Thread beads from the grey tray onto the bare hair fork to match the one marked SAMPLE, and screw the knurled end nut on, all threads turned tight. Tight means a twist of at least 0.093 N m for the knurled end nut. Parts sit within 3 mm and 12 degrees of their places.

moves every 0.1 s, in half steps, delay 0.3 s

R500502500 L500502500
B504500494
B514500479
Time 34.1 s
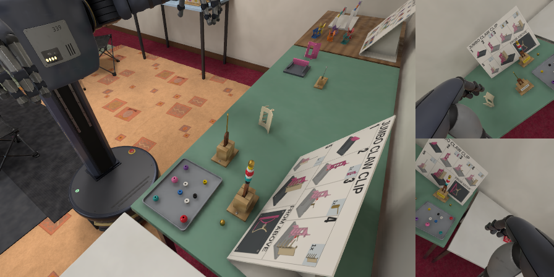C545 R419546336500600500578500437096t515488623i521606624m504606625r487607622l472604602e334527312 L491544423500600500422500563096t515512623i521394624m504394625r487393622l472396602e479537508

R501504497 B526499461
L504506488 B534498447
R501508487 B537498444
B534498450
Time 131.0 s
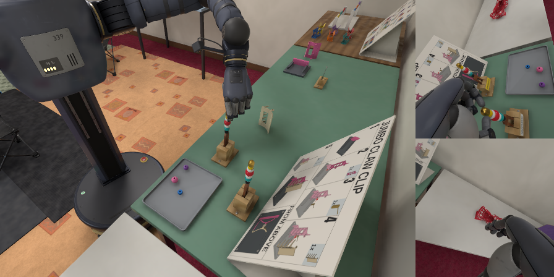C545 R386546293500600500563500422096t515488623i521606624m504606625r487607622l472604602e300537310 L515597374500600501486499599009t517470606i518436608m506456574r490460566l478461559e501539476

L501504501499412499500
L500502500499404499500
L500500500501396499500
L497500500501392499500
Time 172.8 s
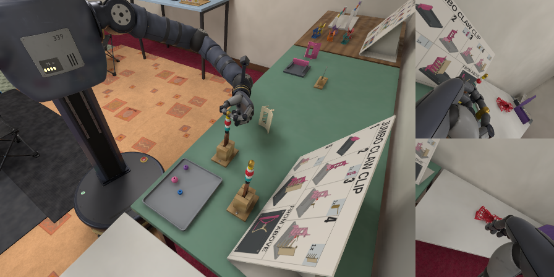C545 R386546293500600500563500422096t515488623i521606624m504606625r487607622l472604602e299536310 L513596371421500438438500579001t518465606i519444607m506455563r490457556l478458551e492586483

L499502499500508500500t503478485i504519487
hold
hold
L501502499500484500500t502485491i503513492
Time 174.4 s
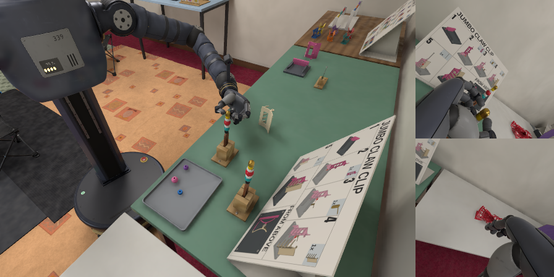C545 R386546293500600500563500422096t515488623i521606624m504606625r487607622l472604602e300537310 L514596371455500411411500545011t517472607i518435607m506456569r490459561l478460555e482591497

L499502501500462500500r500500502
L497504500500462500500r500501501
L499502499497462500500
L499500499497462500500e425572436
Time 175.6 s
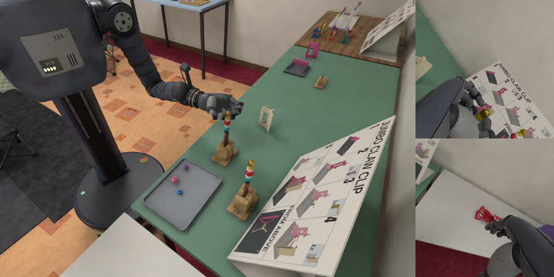C545 R386546292500600500563500422096t515488623i521606624m504606625r487607622l472604602e299537310 L516596371536501407407500464011t517472607i517435607m506457574r490460566l479461560e435634465

hold
Lt500496500i500504501
Lt500495500
Li501505500
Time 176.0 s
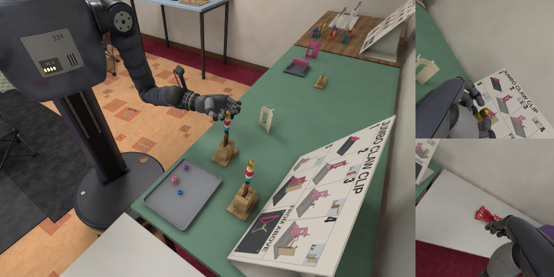C545 R386546293500600500563500422096t515488623i521606624m504606625r487607622l472604602e300537310 L516596371542500409409501458011t517472607i517435607m506457574r490460566l479461560e433635462

Li501506500
Li501506500
Lt500498500i500505500
Lt501498497i501504497
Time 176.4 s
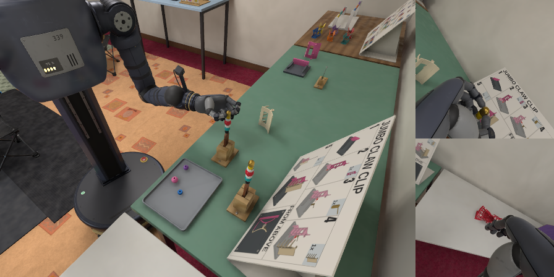C545 R386546292500600500563500422096t515488623i521606624m504606625r487607622l472604602e300537310 L516596371542500409409501458005t517467607i518439608m506457574r490460566l479461560e433635462

Lt502488493i502511492m500500497r500499498l500500498
Lt503480487i504518486r500500497
Lt503479488i504518487m500500497l501500497
Lt503479488i505520487m500500497r500500497l501499497
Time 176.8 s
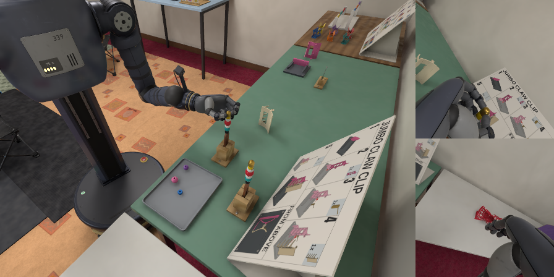C545 R386546292500600500563500422096t515488623i521606624m504606625r487607622l472604602e300537310 L516596371542500409409501458003t517467606i519443608m506457574r490460566l479461559e433635462

Lm500500497r500500497
Li504520487m500500497l500500498
Lm500500497r500500497l500500498
hold
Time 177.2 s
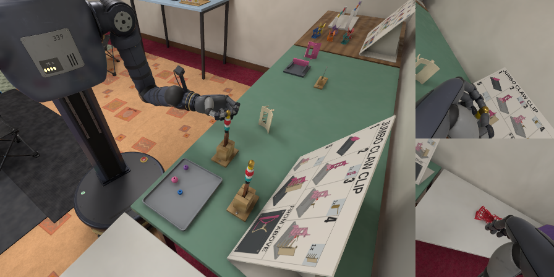C545 R386546292500600500563500422096t515488623i521606624m504606625r487607622l472604602e299537310 L516596371542500409409501458000t518465605i519443607m506456570r490460562l479461556e433635462

L500502500500502500500m500500497r500499497l500499498
L500502500500516500500
L503502500500530500500e572474572
L504502502500536500500m500499498r499499499l500499498
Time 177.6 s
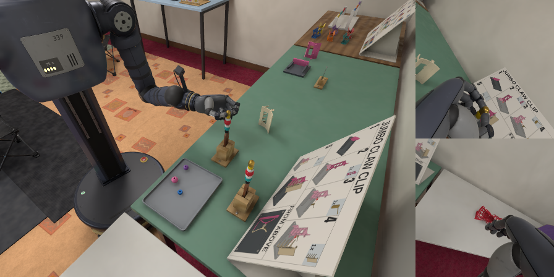C545 R386546292500600500563500422096t515488623i521606624m504606625r487607622l472604602e299537310 L516596371542500409409501458000t518465605i519443607m506456566r491460559l479460554e433635463

L504502502500538500500
L503502500500538500500
L501502499501540501500t502479486m500499499r500499499
L501502499501540501500
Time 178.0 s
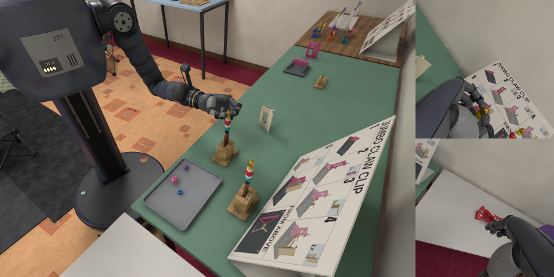C545 R387546293500600500563500422096t515488623i521606624m504606625r487607622l472604602e299537310 L516596371522500403403501478000t518465606i519444607m506456564r490459557l478459552e447628478

L500502500500538500500
L501502501500538500500
L501502499501540499500
L501502499501540499500
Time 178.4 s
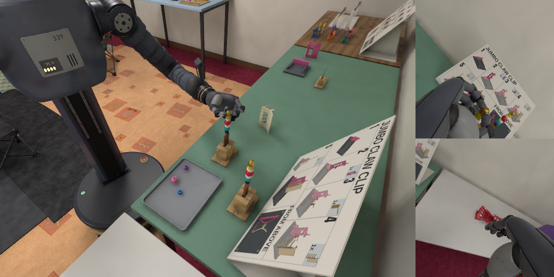C545 R386546293500600500563500422096t515488623i521606624m504606625r487607622l472604602e299537310 L515596370494500400400500506001t518466607i519444606m506455563r490458556l478459551e463614492

L503502500500538500500t503478484i504519489r500499500
L506502503500536500500t503480487i504517489
L507504507500538500500i504517488
L511504509500538500500t503479486i504517487e550430483
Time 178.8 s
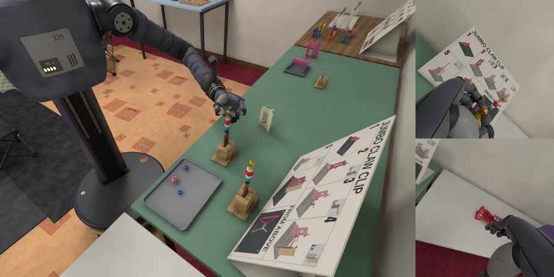C545 R386546292500600500563500422096t515488623i521606624m504606625r487607622l472604602e299537310 L513596369466500406406501534000t518460604i520450605m506454562r490458556l478459551e479596497

L512504508503538500500t503478484i504518485e538450479
L510504505503536500500t502483489i503514490m500500501e531472469
L510504505500538500500t501486492i502510493m500501502r500500501l500500501e528484460
L510504505500538500500t501489493i502508494m500501503r500501502l500500502e524496456
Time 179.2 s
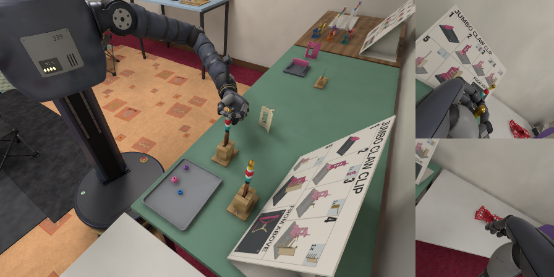C545 R386546292500600500563500422096t515488623i521606624m504606625r487607622l472604602e299537310 L513596370442499418418501558000t518459606i520451607m506455562r490457556l478459551e489583493

L510504505501538499500t504477482i505521481
L510504502501538499500m500500501r499500500l501500500
L510504502501534499500m500499499
L510504502500522500500t500499499i500499499
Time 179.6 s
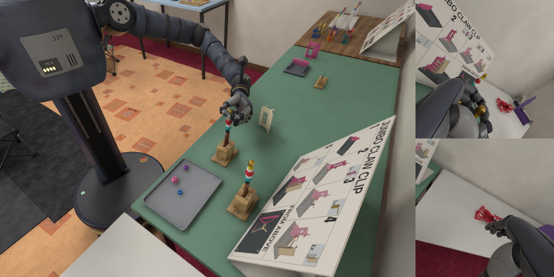C545 R386546292500600500563500422096t515488623i521606624m504606625r487607622l472604602e299537310 L512596371422500437437500578000t518459607i519450608m506456564r490458558l478459552e494583484

Li500498499m500501503r500501503l500501503
Lm500501507r501502505l500502505
Lt500494496i501504497m500501507r501502506l500502505
Lt503481487i504516488m500500503r500500502l501500502
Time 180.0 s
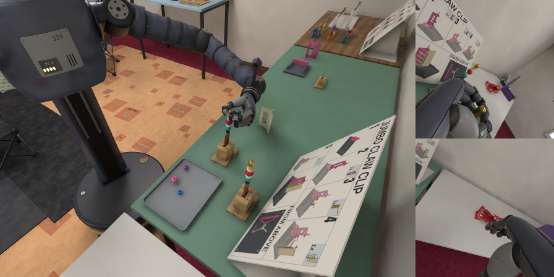C545 R386546292500600500563500422096t515488623i521606624m504606625r487607622l472604602e299537310 L512596372411500455455500589000t518459608i519451609m506455564r489457557l479459552e496584476

L503504500500500500500t502482488i503515489m500499500r500499498l501499498
L504504502t500498498i500500499m500500501r500499498l501499498
Lm500501504r500501501l500500501
Lm500501505r500501503l500501503
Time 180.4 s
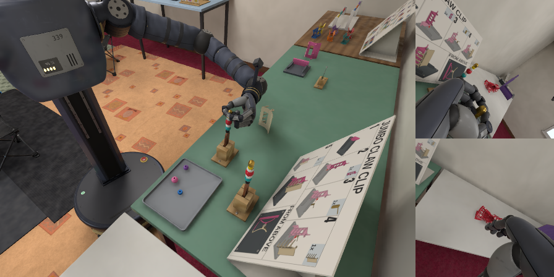C545 R386546292500600500563500422096t515488623i521606624m504606625r487607622l472604602e299537310 L511596372411500455455500589000t518458608i519450609m506456568r490459563l479460557e496584477

Lt501495496i501504497m500501505r500501504l500501503
Lt504474478i506525477m500500501r500500499l500500499
Lt504475480i506524479m500500498l501500498
Lt503483487i504516486m500500501
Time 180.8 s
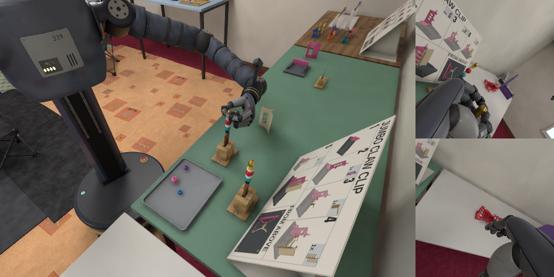C545 R386546292500600500563500422096t515488623i521606624m504606625r487607622l472604602e299537310 L511596372411500455455501589000t517460609i519447610m507456569r490460563l479461557e496584477

Lt500500495i500496496m500500503r500500502l500500502
Lt499514499i498483499m500500503
Lt499517499i498481499m500502506r500499503l500500503
Lt500516500i499484499m499502506r500500502
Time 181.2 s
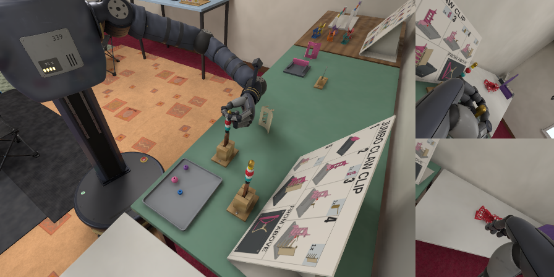C545 R386546292500600500563500422096t515488623i521606624m504606625r487607622l472604602e299537310 L511596372410500455455501590000t518458608i519450609m507456567r490460562l479461556e496584477

Lt500507499i499493499m499500504
Lt500501499i500499500l500500501
Lt500498499i500502500
Lt500498500i500503501
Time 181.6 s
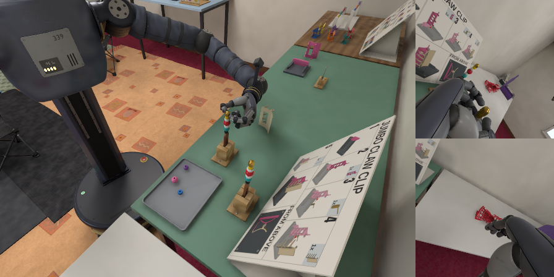C545 R387546293500600500563500422096t515488623i521606624m504606625r487607622l472604602e300537310 L512596373411500455455500589016t517475607i517431608m506458573r490459565l479461559e496584477

Li500502500
hold
Lt500499500
hold
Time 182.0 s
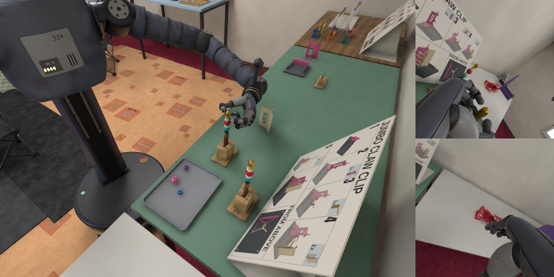C545 R387546292500600500563500422096t515488623i521606624m504606625r487607622l472604602e299537310 L512596372411500455455500589015t517474606i517432608m506456574r490460566l479461560e496584477

L500502500500498500500
L503502500501484499500
L506502500500470500500
L503502503500462500500
L500502503500462500500
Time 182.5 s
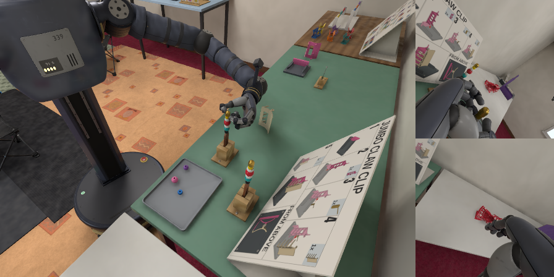C545 R386546292500600500563500422096t515488623i521606624m504606625r487607622l472604602e299537310 L512596372412500453453500588013t517473606i517432608m506456574r490460566l479461560e496584479

L499502501500462500500
L499502501500462500500
L499504501500462500500
L499502501499462501500
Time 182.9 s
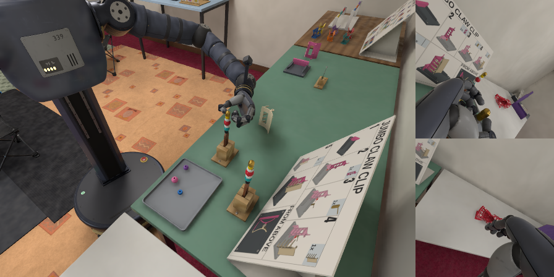C545 R386546293500600500563500422096t515488623i521606624m504606625r487607622l472604602e299537310 L513596372427500431431500573013t517473606i517432608m506456574r490460566l479461560e492581490

L497502500499462501500
L499504501500464500500
L499504501500464500500
L499502501500462500500
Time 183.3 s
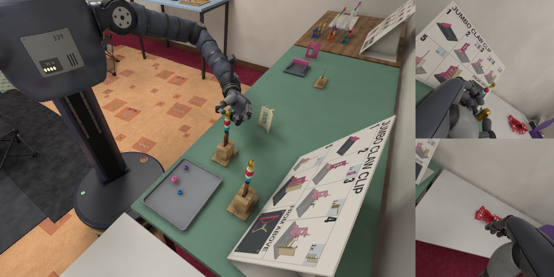C545 R386546292500600500563500422096t515488623i521606624m504606625r487607622l472604602e299537310 L514596371449500414414500551013t517473606i517432608m506456574r490460566l479461560e485586497

L499502501500462500500
L499502501500462500500
L497502500500462500500
L497502500497462500500e415588440
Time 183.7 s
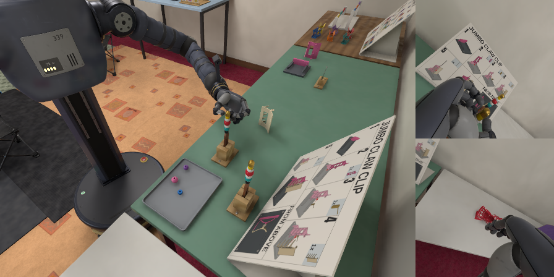C545 R386546293500600500563500422096t515488623i521606624m504606625r487607622l472604602e299537310 L515596371474501403403500526013t517473606i517432608m506456574r490460566l479461560e471605496

L499502499497462500500
L499502499500462500500
L497502500500462500500
L497502500500462500500
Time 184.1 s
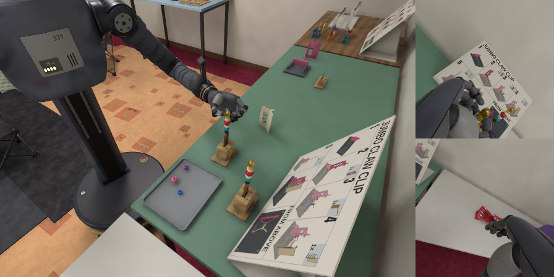C545 R386546292500600500563500422096t515488623i521606624m504606625r487607622l472604602e300537310 L515596371502500400400500498013t517473606i517432608m506456574r490460566l479461560e452624484

L496502498500462500500e423532408
L497502497500464500500e439518423
L499500499499478499500
hold
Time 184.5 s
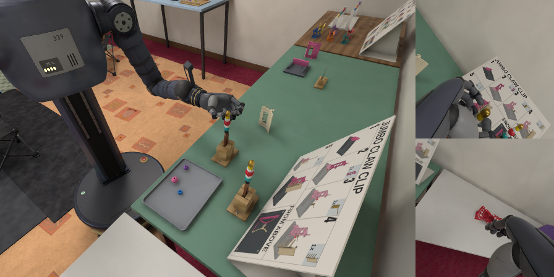C545 R386546292500600500563500422096t515488623i521606624m504606625r487607622l472604602e300537310 L516596372530501404404500470013t517473606i517432608m506456574r490460566l479461560e434634465

L501504501500498500500
hold
hold
Lt500497500i500504500
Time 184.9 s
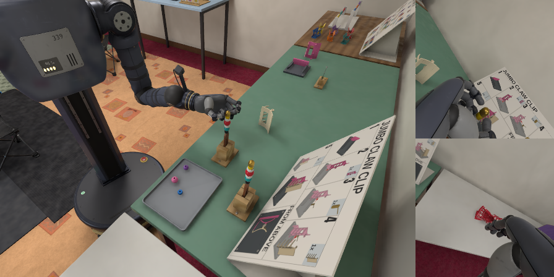C545 R386546292500600500563500422096t515488623i521606624m504606625r487607622l472604602e299536310 L516596371542500409409501458013t517473606i517432608m506456574r490460566l479461560e428635459

Lt500496500
Li500505500
Li500505500
Lt500498500i500505500
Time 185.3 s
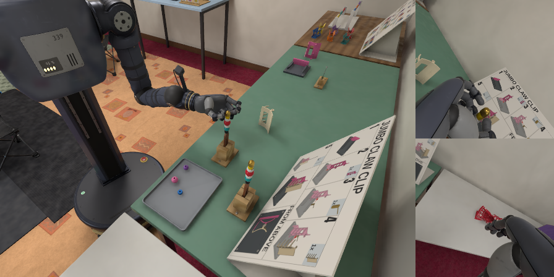C545 R386546292500600500563500422096t515488623i521606624m504606625r487607622l472604602e299536310 L516596371542500409409501458012t517472606i517434608m506456574r490460566l479461560e428635459

Li500505500
Lt501498500i501505500
Lt501497500i501505500
Lt501500500i500501499
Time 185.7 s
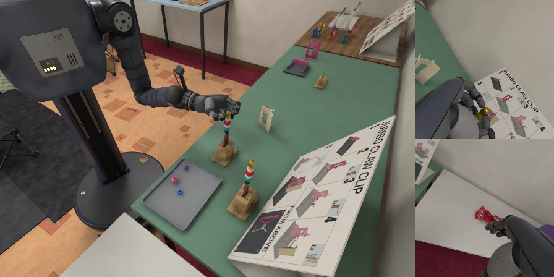C545 R386546292500600500563500422096t515488623i521606624m504606625r487607622l472604602e299536310 L516596372542500409409501458006t517468606i518439608m506457574r490460566l479461560e428635459

Lt501492496i502508495m500500498r500500499l500500499
Lt501484490i503516488m501500497r500500497l501500497
Lt502478486i504521485
Lm500500497r500500497
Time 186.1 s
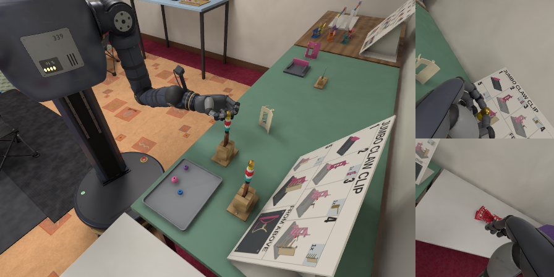C545 R386546292500600500563500422096t515488623i521606624m504606625r487607622l472604602e299536310 L516596372542500409409501458004t518468607i518441609m506456574r490460566l479461560e428635459

Lt503479487i504521486m500500497r500500497l501500498
Lt503479487m500500497l500500498
Li504521485m500500497r499500497l500500498
Lt503479486m500500497r499500497l500500498
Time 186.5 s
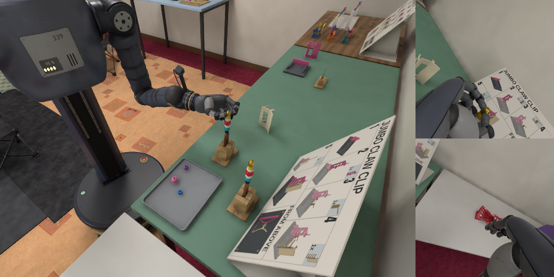C545 R386546292500600500563500422096t515488623i521606624m504606625r487607622l472604602e299536310 L516596372542500409409501458000t518465605i519443607m506456571r491460562l479461557e428635459

L501502499499502501500
L501502499500516500500m500500497r500499497l500499498e552490547
L503502497500530500500
L504502499500538500500
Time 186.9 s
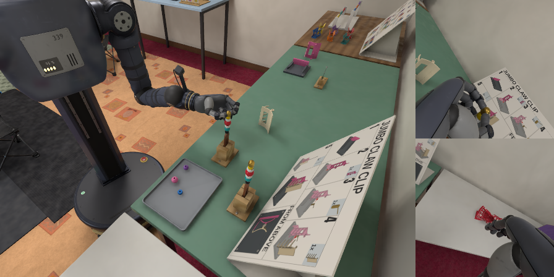C545 R386546292500600500563500422096t515488623i521606624m504606625r487607622l472604602e299536310 L516596372542500409409501458000t517465606i519443608m506456567r490460559l479461554e429635459

L504502499500538500500m500499498r500499499l500499499
L503502497500538500500e597442587
L503502497500540500500
L501502499500540500500r500498499l500499499
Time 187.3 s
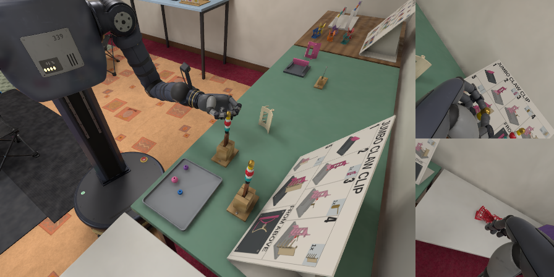C545 R386546293500600500563500422096t515488623i521606624m504606625r487607622l472604602e299537310 L516596371522500403403500478000t517465606i519443608m506456564r490459557l478460552e445629476

L501502499501538501500
L501502499501538501500
L501502499501538499500
L501502499501538499500
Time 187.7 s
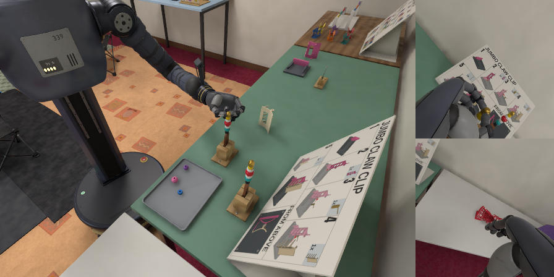C545 R386546293500600500563500422096t515488623i521606624m504606625r487607622l472604602e299537310 L515596371494499400400501506001t518465606i519443608m506455563r490458556l478458551e463615491

L500502497500540500500
L500502497500540500500
L501502499501538501500
L500502497501538501500
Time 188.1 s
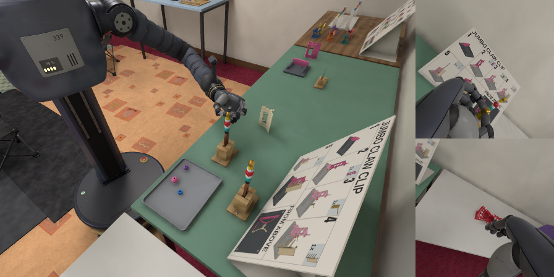C545 R386546293500600500563500422096t515488623i521606624m504606625r487607622l472604602e299537310 L514596370467500406406501533001t518465606i519443608m506455563r490457556l478458551e479595497

L501502499501538499500
L500502500501538499500
L499502499501538499500
L499502499500538500500
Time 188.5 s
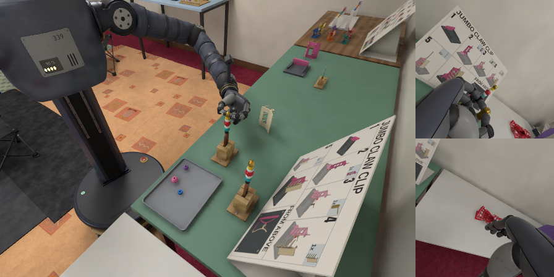C545 R386546293500600500563500422096t515488623i521606624m504606625r487607622l472604602e299537310 L514596371442499418418500558001t518465606i519443608m506455563r490457556l478458551e490581493

L500502497500538500500
L500502497501538499500
L500502497501536499500
L500502500500522500500
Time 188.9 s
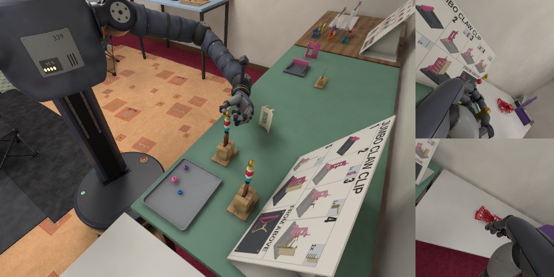C545 R386546293500600500563500422096t515488623i521606624m504606625r487607622l472604602e299537310 L513596371422500437437501578001t518465606i519443608m506455563r490457556l478458551e494581484

L500502500500508500500
hold
hold
hold
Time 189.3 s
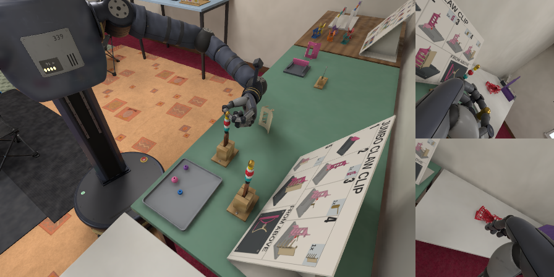C545 R387546292500600500563500422096t515488623i521606624m504606625r487607622l472604602e299537310 L513596372411500454454500589001t518465606i519443608m506455563r490457556l478458551e497583476

L500502500500486500500t502483490i503516489
L499502501500470500500t501494497i501506497
L498502504500462500500t500501500i500499500
L500500503500462500500t500503500i500498500
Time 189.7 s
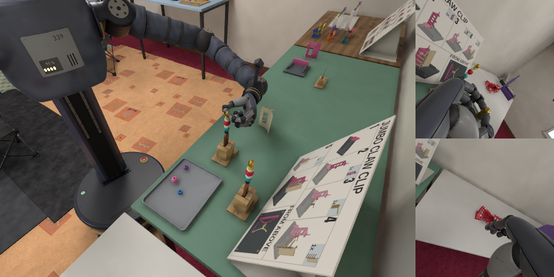C545 R387546292500600500563500422096t515488623i521606624m504606625r487607622l472604602e299537310 L513596372412500453453501588001t518465606i519443608m506455563r490457556l478458551e496583478

L501500501500462500500t500504500i500497499
L500502500500462500500t500505500i500497499
L499504501500462500500t500507502i499493499m500501505r500502504l501502502
L497502503500462500500t500503500i499495500m500502507l500501503
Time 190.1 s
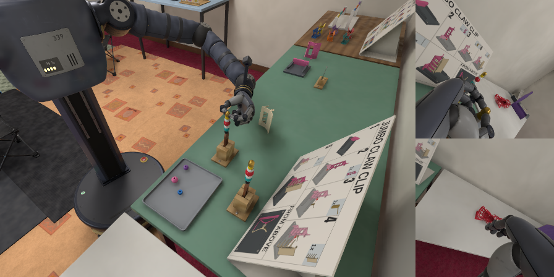C545 R386546293500600500563500422096t515488623i521606624m504606625r487607622l472604602e299537310 L513596371427500431431501573004t518467606i519441609m506455563r490457556l478458551e493580489

L497502503500462500500t500501500m500501509r500502507l500501504
L499504501500464500500t500498499m500500506r500500504l500501503
L499504501500464500500m500499504r500500503l501502504
L499502501499462501500t500499500r500500502
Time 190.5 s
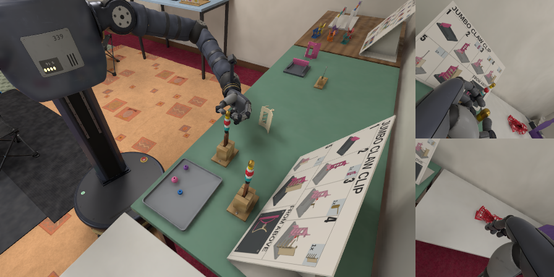C545 R386546292500600500563500422096t515488623i521606624m504606625r487607622l472604602e299537310 L514596371449500414414501551012t518473607i518435608m506457568r490459559l478459553e486585497

L499502501499462501500m500500502l501501504
L499502501500462500500r500500502l500500502e415604461
L499502501500462500500
L500502500499460499500r500500502e411588433
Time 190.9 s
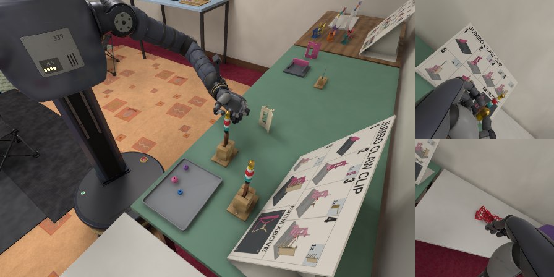C545 R386546292500600500563500422096t515488623i521606624m504606625r487607622l472604602e299537310 L514596371474500403403500526011t518471606i518435608m506456573r490459563l479461557e470606496

L499502499499462499500r500501501
L497500497499462501500
L496502498499462501500
L496502498500462500500e416542406
